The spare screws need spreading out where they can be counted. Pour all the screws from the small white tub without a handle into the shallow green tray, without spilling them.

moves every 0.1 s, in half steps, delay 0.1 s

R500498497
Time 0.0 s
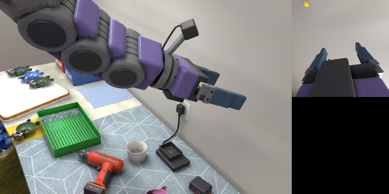C531 R545569370591535521476504597094e454502334

B500505500
B502518500
B503534500
R485494513 B504545500
B504548500
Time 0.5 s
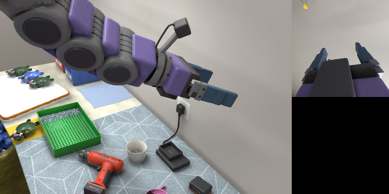C531 R539569375591535521476503597094e448502339

B503541500
B502527500
B501510500
hold
hold
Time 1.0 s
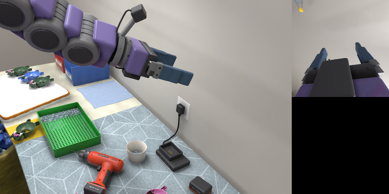C531 R524568390592534521476504597094e436502352

hold
hold
hold
hold
hold
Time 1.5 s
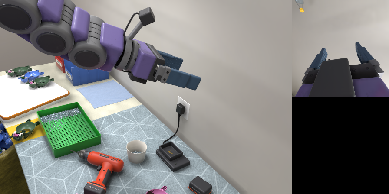C531 R527569388591535521476504597094e436502351

hold
hold
R494512508505502504460
R485528523510504510460
R474548541517506518460
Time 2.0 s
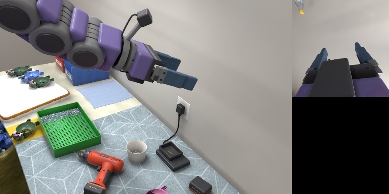C531 R525571390591536521477501597086e436503352

R466566554525510524460
R461580564529514528467
R459584567531516529500
R457588566530518530500e552542537
R457586566530520530500e552548537
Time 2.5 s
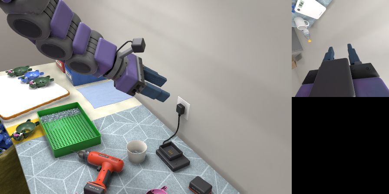C531 R516592407582553521493473596041e445509362

R459586567532522530500
R458588568532524530500
R460588565531526532500
R462586566531530532500
R463586565531532529500e524570551
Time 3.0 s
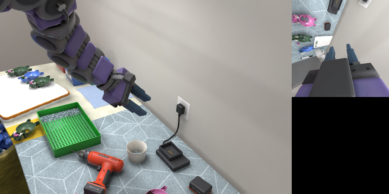C531 R505617426569570520527449582040e456524375

R463586565531534529500
R467586563532538530500
R469584560531540529500
R469586557531544529500
R475582556531546529500
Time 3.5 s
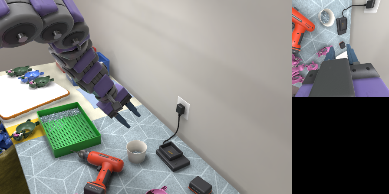C531 R495643444554582519568445548040e459544391

R479582554529550528500
R480580553531554526500
R482578547529556525500
R489572544527558523500
R497568540529560522500
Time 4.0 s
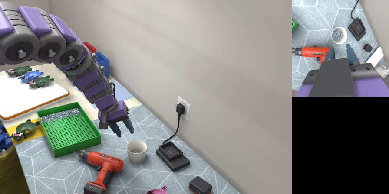C531 R490667458540590516592461492040e451563409

R500564536528562519500
R503556525525560517500
R508546519525554514500
R507534510518540509500
R505518506512526504500
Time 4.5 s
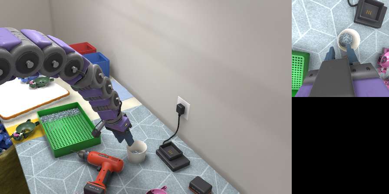C531 R490684465533593516577484438040e448579421

R504504505509514502500
hold
hold
hold
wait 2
R499494494
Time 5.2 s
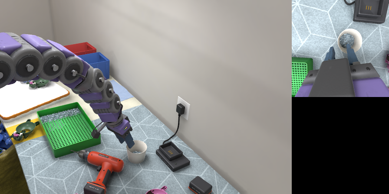C531 R491686466533593518571488431040e447582422

hold
hold
hold
hold
R503498500
R505502504
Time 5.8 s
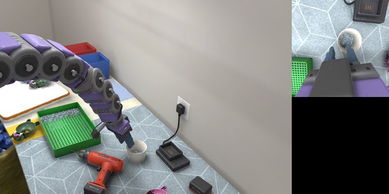C531 R491686466533593518571488431040e447582422

R505504504
R505504504
R506504502
R505504504
R504504505
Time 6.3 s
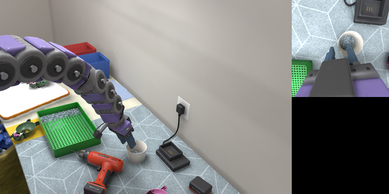C531 R492688468533593518571488431040e448584424

R503504502
R504506501
R503506502
R504506501
R506506499
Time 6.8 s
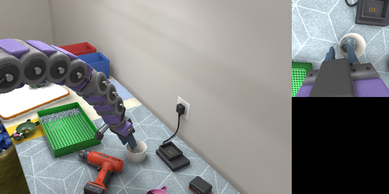C531 R493690469533593518571488431040e449586425

R503506500
R503504500
hold
hold
R500496497500500500460
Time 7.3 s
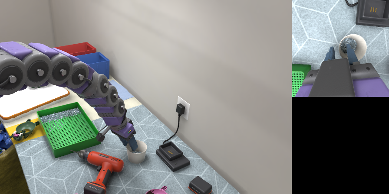C531 R494692470533593518571488431040e450588426

hold
hold
hold
hold
hold
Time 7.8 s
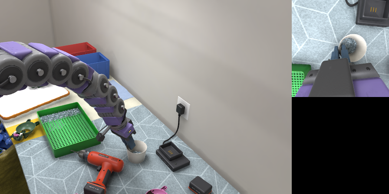C531 R494692470533593518571488431011e449588426

hold
hold
R500482497
R498462499
R493434502
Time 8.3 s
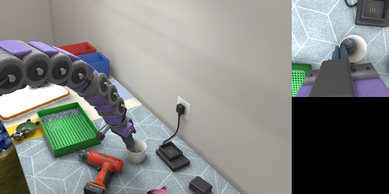C531 R494690469533593518571488431007e450587426

R485414506
R463412519
R440428529500502500500
R422448543500508500500
R414468547500516500500
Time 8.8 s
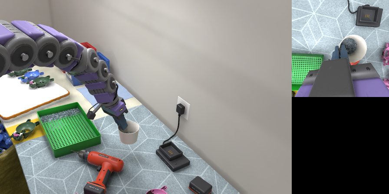C531 R484670475534593517570488429007e443572424

R409482553502520504500
R407488552503522510500
R403492554505522519500
R405492555509520527500
R407498549512518537500
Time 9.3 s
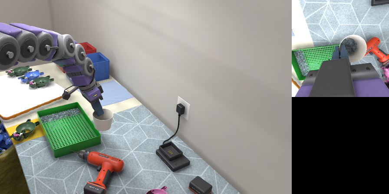C531 R458666489526596511555495416008e424572435

R407496552516518542500
R408498548514518544500
R409498549517518543500
R414500547519520545500
R416504541519518545500
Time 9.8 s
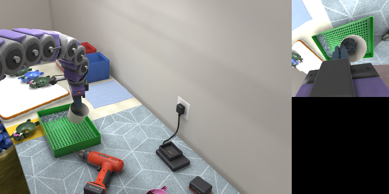C531 R432667504489597523534526410008e425576438

R424508537521518541500
R434508530521518539500
R455504519515514529500
R476502509510508520500
R489498504
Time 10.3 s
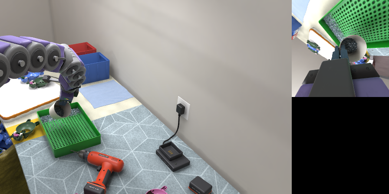C531 R415669512463582542508548413007e428582437

R497496500503502502500
hold
hold
hold
hold
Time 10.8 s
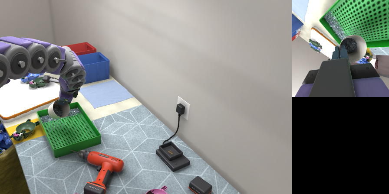C531 R415669513461581545505550414007e428583437

R500496497
hold
hold
R502496497504502505500
R506498495507504513500
R513502493515508524500
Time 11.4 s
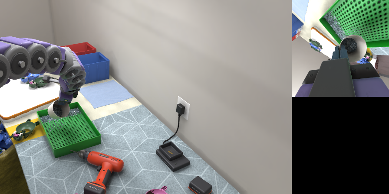C531 R415669513460580546504551414007e429583437

R517504491521514531500
R521506489526518535500
R523506487529516535500
R524506485528516532500
R524504485530516530500
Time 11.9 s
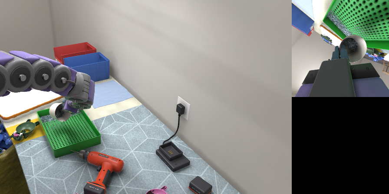C531 R419672511447554565476565427007e436596429

R519494485529512528500
R517488485526508525500
R513482487521504521500
R513484487518502519500
R510480487519500517500
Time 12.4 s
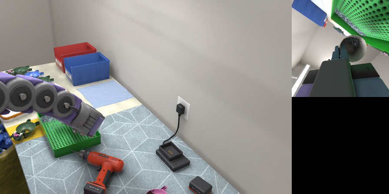C531 R425671507445522581452571448007e440613421

R508480486518500516500
R507482488516500515500
R506478489516498515500
R510474487516500515500
R510470487518500516500
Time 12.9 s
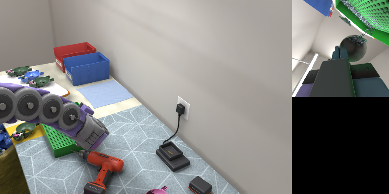C531 R427666505444500583441570460007e444622419

R506468489518500516500
R506468489515498517500e563496510
R506472489511498511500e568490510
R509466492511498509500e549488505
R503482492e522500501
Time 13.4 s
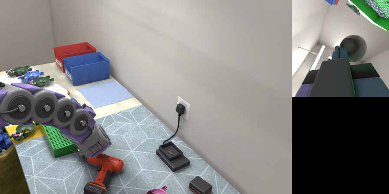C531 R429659503446480582431566471006e452624419

R498496496e502506501
Re502504501
hold
hold
hold
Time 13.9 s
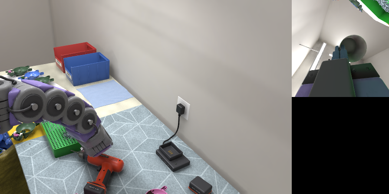C531 R430657502446478581430566471006e455623419

hold
R509494494492500494500
R520492490482500484500
R536488482472496471500
R551492473461492462500
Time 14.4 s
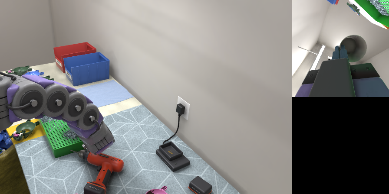C531 R432657501445486582434567467006e458617418

R564490469454488455500
R574492466452482448500
R581496464453476444500
R584500463457470442500
R581504464461468440500
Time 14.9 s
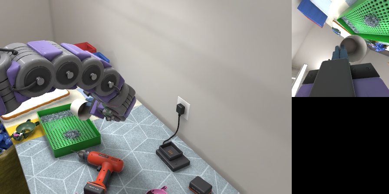C531 R450657493441543568472568432006e473583415

R576510460463468439500e484454528
R570516458467468437500e472464529
R563522460470470434500
R560524458474468432500
R556526460480466431500
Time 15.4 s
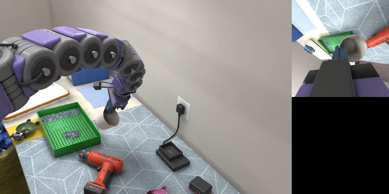C531 R471660484467589531530541414006e470569421

R552532459484468432500
R547540458487468432500
R547550458492472438500
R549562459495476451500
R540572468496486472500
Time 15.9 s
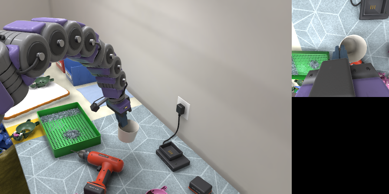C531 R487671474522596517567497426006e455567425

R525580474499494492500
R512572481
R504552488500500500500
R497536490
R498522493
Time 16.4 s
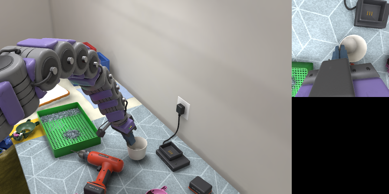C531 R494689470533593518571488431006e458583424

hold
hold
hold
R498498499500500500524
hold
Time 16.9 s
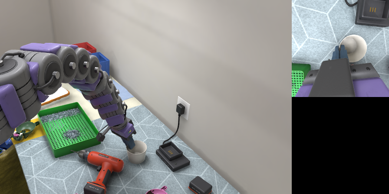C531 R494692469533593518571488431006e458585424

hold
hold
hold
hold
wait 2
R498488496
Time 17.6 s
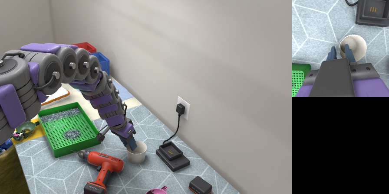C531 R494692469533593517571488431030e458586424

R495474494
R489456491
R484442488
R478428486
R477418487
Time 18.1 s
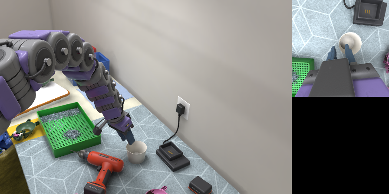C531 R491681468533593518571488431030e454577424

R475426483
R479434489
R483456489
R490470493
hold
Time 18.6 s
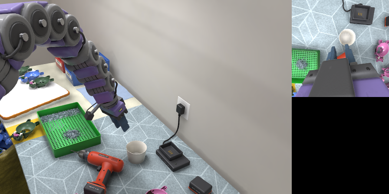C531 R486665465533593518571488431030e447559421

R498494496
hold
hold
hold
hold
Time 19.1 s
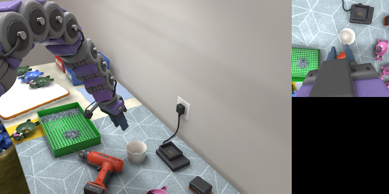C531 R485664465533593518571488431030e446558421

hold
hold
hold
hold
hold
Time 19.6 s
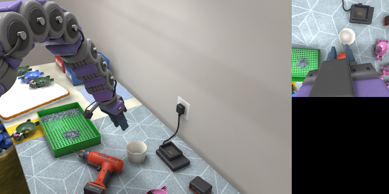C531 R485664465533593517571488431030e446558421

done
